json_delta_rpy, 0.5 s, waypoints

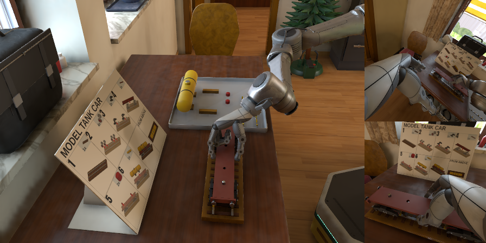R 818 77 80, 20 45 -87, 92 -39 0, 36, tips 13 15 134, 16 84 136, 7 49 67, -11 47 60. L 532 351 291, 31 -76 -57, -88 -45 12, 104, tips 9 10 133, 25 -112 135, 6 -113 135, -11 -113 131. Base. Camera 1066 740 707, -15 -80 -58, -97 22 -5

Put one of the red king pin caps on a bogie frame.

{"right": {"position": {"x": -4.0, "y": -11.4, "z": 26.1}, "rotation": {"roll": 0.5, "pitch": -0.4, "yaw": 0.4}, "grip": 0.21, "thumb": {"thumb_x": 1.6, "thumb_y": 9.4, "thumb_z": 0.1}, "index": {"index_x": 0.0, "index_y": -9.5, "index_z": 0.1}, "middle": {"middle_x": 0.0, "middle_y": -2.0, "middle_z": 13.2}, "ring": {"ring_x": 0.0, "ring_y": -3.0, "ring_z": 11.0}}, "left": {"position": {"x": 0.2, "y": 0.1, "z": -0.1}}, "base": {"forward": 0.0, "left": 0.2, "turn_left": 0.0}}
